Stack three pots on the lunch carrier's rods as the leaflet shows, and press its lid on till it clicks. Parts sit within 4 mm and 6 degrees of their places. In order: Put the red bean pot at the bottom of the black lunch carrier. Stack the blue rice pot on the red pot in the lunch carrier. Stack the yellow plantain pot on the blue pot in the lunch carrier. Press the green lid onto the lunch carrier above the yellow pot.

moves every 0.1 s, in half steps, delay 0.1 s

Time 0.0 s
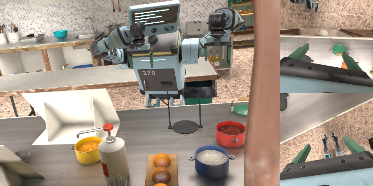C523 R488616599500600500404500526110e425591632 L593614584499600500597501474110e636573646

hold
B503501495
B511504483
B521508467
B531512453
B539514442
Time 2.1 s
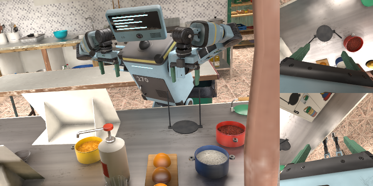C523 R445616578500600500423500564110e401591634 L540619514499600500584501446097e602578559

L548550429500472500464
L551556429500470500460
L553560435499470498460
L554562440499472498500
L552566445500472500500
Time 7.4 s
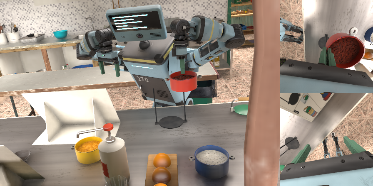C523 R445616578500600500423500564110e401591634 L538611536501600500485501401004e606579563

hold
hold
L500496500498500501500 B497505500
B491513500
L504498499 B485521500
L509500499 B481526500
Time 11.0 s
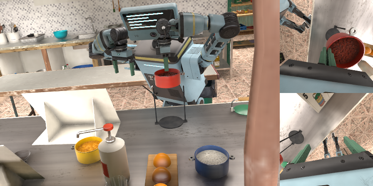C523 R465616576500600500423500564110e421591632 L520610551499600499496499400004e597563554

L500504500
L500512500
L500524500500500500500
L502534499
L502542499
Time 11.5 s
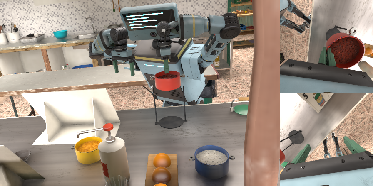C523 R465616576500600500423500564110e420591632 L520616551499600500496500400004e597565552

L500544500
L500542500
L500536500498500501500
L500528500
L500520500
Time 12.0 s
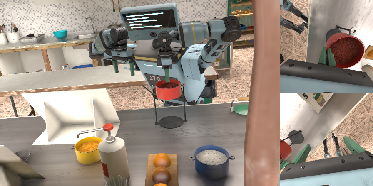C523 R465616576500600500423500564110e420591632 L520627551499600500495500400004e597567550

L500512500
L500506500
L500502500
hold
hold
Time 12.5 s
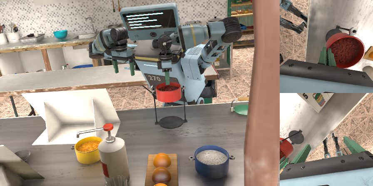C523 R465616576500600500423500564110e421591632 L520629551499600500495500400004e597568549

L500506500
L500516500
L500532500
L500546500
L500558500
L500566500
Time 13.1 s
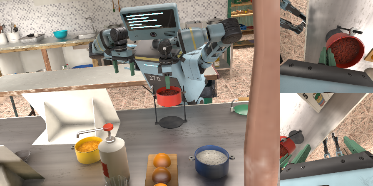C523 R465616576500600500423500564110e420591632 L520640551499600500495500400004e596570547

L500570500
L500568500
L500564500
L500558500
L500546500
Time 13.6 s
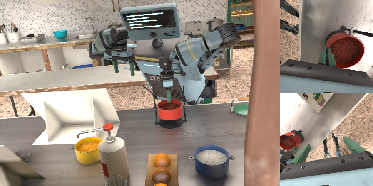C523 R465616576500600500423500564110e421591632 L520657551499600500495500400004e591574542

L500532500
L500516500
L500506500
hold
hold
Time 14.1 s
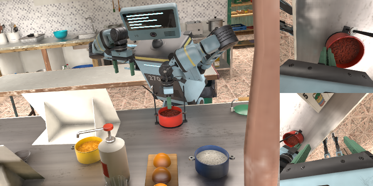C523 R465616576500600500423500564110e421591632 L520663551499600499495499400004e589575540

L500502500501500502518
hold
L502502499500500500500
hold
L500498500
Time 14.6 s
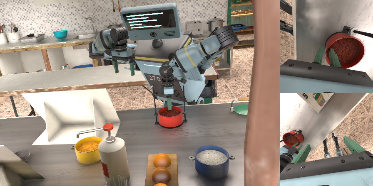C523 R465616576500600500423500564110e420591632 L520664551499600500495500400022e589575540

L500488500
L501474497
L499454488
L500436476500502500500
L503428455
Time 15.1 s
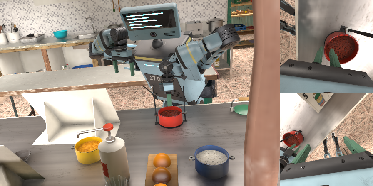C523 R465616576500600500423500564110e420591632 L520652547499600500495500400022e593574543

L505430436
L509440420502502499500
L512452407502502499503
L517466400
L519476396499502498500
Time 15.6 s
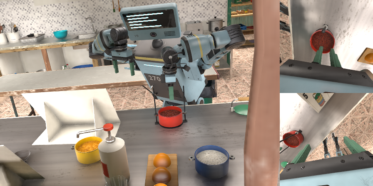C523 R465616576500600500423500564110e420591632 L523639526499600501494501400025e599576543

L523486395
L528492394499502498503
L529500393
L532504394498502501500
L533510396
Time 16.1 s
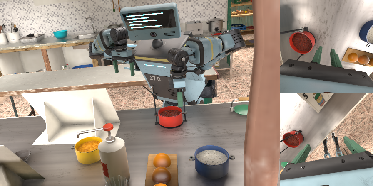C523 R465616576500600500423500564110e420591632 L531637497499600501492501400028e596581539

L536516396
L538522399499502498500
L539528401
L540536406
L541542410498502501500
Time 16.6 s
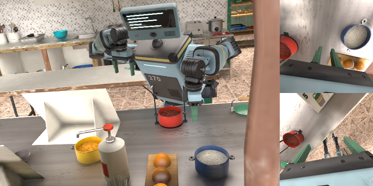C523 R465616576500600500423500564110e420591632 L544644468499600501490501400028e588588532

L537546422
L531546438499502498500
L518538459
L508526476
L505514489
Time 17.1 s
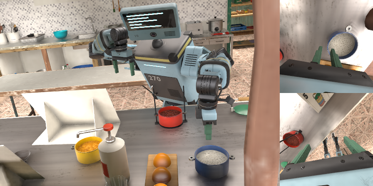C523 R465616576500600500423500564110e421591632 L550653456500600501489501401028e579598527

hold
L500500500
hold
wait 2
L499506498
L499514498498498501500
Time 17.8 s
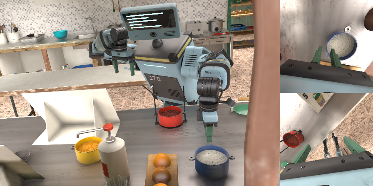C523 R465616576500600500423500564110e421591632 L550654456500600501489501401028e579599527

L502524499
L503532498
L502536499500498500500
L500536500
L500526500
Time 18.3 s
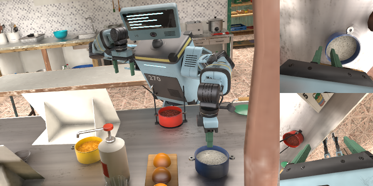C523 R465616576500600500423500564110e420591632 L550663456500600500490500400028e581602526

L500516500
hold
L500502500
L500500500499500498472
hold
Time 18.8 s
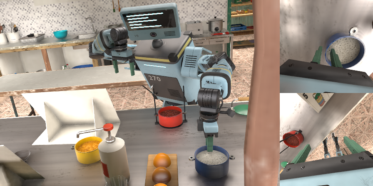C523 R465616576500600500423500564110e420591632 L550665455500600500490500400028e581602526

hold
hold
hold
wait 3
L501488502
L501474504
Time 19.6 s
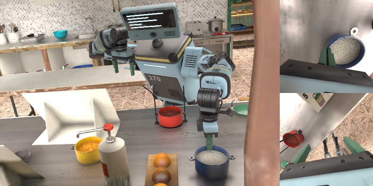C523 R465616576500600500423500564110e420591632 L550665456500600500490500400003e581602526

L502450513
L504428524
L506416542498498501500
L506414556
L503418568
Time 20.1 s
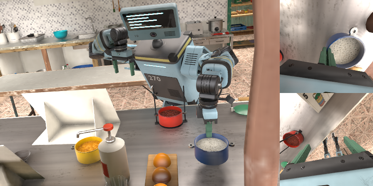C523 R465616576500600500423500564110e420591632 L551649463500600500492500400004e590592531

L501422577
L495428583
L492432585500498500500
L487436588
L484440590
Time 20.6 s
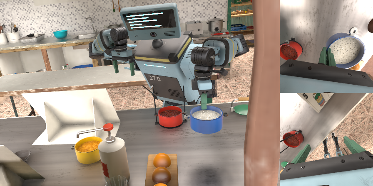C523 R465616576500600500423500564110e420591632 L549628487500600500493500400004e604584540

L478444592
L475448592500498500500
L470452592
L466454593
L462458593
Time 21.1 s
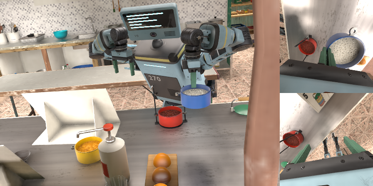C523 R465616576500600500423500564110e421591632 L542614511500600501494501400004e608577547

L457462594497498499500
L454468593
L453472595
L449484592
L447494589
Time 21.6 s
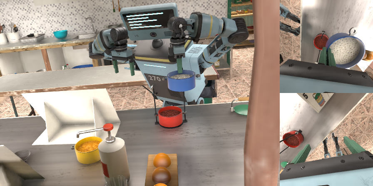C523 R465616576500600500423500564110e421591632 L530607537500600500494500400004e604567553

L452508576501498502500
L458516560e472486502
L471520539e479498490
L485518520e487504487
L494508509e494504492
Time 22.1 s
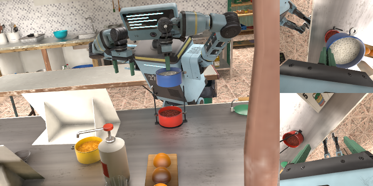C523 R465616576500600500423500564110e421591632 L521610550500600500495500400004e598563554

hold
hold
L500498500497500499500
hold
L500500500
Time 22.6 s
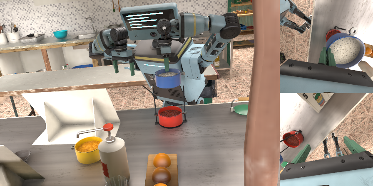C523 R465616576500600500423500564110e420591632 L520611551500600500495500400003e597564553

L498504501
L498510501
L498522501497500499500
L498532501
L497540499
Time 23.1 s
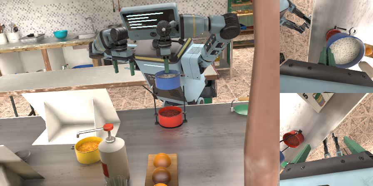C523 R465616576500600500423500564110e420591632 L520615551500600499495499400003e597564552

L499544498497500499500
L500542500
L500534500498500501500
L500526500
L500520500
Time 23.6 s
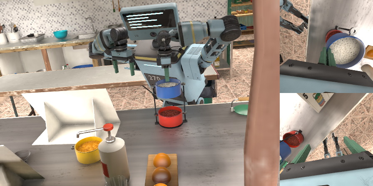C523 R465616576500600500423500564110e420591632 L520626551500600499495499400004e597567550

L500512500
L500506500
hold
hold
L500498500
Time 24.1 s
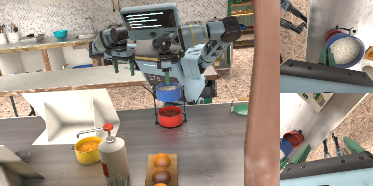C523 R465616576500600500423500564110e420591632 L520629551500600499495499400004e597567549

hold
L500500500
L500506500
L500516500
L500534500
L500548500
L500558500
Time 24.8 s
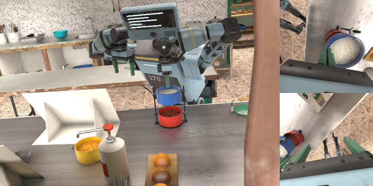C523 R465616576500600500423500564110e420591632 L520636551500600499495499400004e596569547

L500560500
L500548500
L500534500
L500520500
L500508500
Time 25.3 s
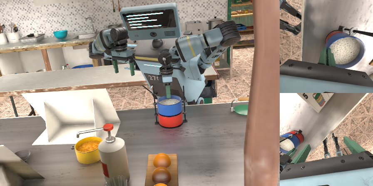C523 R465616576500600500423500564110e420591632 L520649551500600499495499400004e593571544

hold
L500498500
hold
hold
L500500500500500500518
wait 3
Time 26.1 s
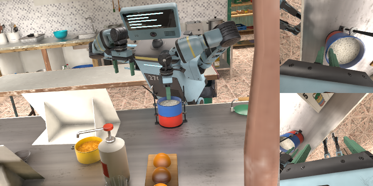C523 R465616576500600500423500564110e420591632 L520649551500600499495499400022e593571544

L500494500
L502482499500502500500
L503462493500506500500
L504442485499512498500
L507428471499518498500
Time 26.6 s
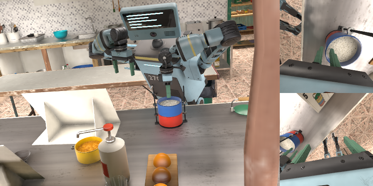C523 R465616576500600500423500564110e420591632 L520643550500600499492499400022e596570546

L514424452499526496500
L519430432499530496503
L525444416499532496500
L529458403498534494500
L532472397498534494500
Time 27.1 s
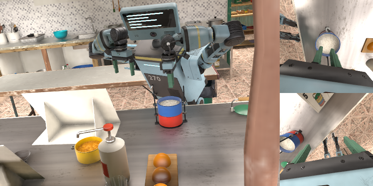C523 R465616576500600500423500564110e420591632 L525625533502600498466499406025e600573545

L532482394498532494503
L534490393497532495500
L534498393495534496500
L534504390495534496500
L532506394497532495500
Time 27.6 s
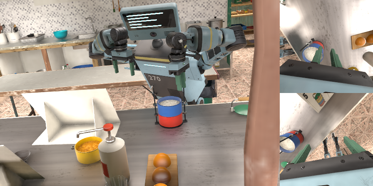C523 R465616576500600500423500564110e420591632 L535621504505600495438499421028e599579541

L531508402495530496500
L526510417495526496500
L520510436496518498500
L510506462497512499500
L503502483
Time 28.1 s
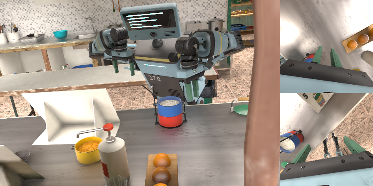C523 R465616576500600500423500564110e420591632 L542623483506599492422499437028e596582538

hold
hold
hold
hold
B502497496
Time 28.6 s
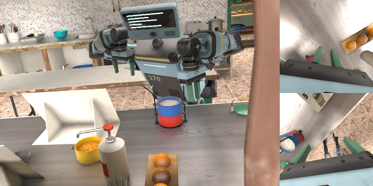C523 R465616576500600500423500564110e420591632 L542623482506599491421499438028e595582537

B507491484
B514483470
L491500501 B518476461
B518475460
B515480467
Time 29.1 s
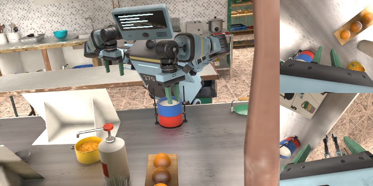C523 R444616585501600500430500572110e407591646 L510624482505599490415499447028e570582532

B508490482
B505495490
B510491482
B518483467
B522477458
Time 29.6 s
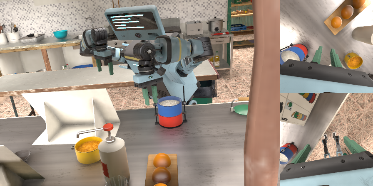C523 R431615592500600500436500577110e397591656 L489623484503599490411498455028e551582529

B521478460
B515485472
hold
hold
hold
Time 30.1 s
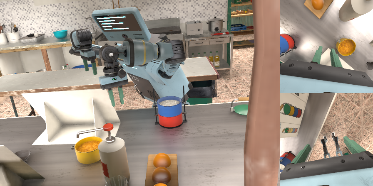C523 R415616601501600500443501582110e388591667 L464623489503599489407499462028e530582528

hold
hold
hold
hold
hold
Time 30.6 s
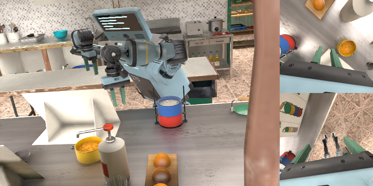C523 R415616601500600500443500582110e388591667 L464623489503599489407499462028e530582528

hold
hold
L494504499500504500500
L488510496499508498500
L475522488496522498500
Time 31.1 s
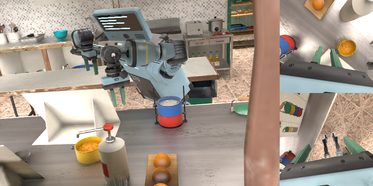C523 R415616601500600500443500582110e388591667 L463624488503599489406499465028e529582528

L461536478494538499500
L447552464492554498500
L435562454490568499500
L429568452489576502500
L427570453489576502500
